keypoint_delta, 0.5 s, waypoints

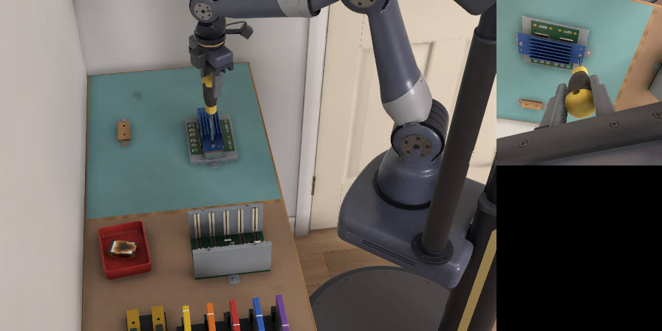R -83 1022 1335, -1 100 0, 59 0 -81, 31. Base. Camera 1245, 0 69 72, 100 0 0

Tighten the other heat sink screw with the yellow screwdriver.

R496500501511501454490501544
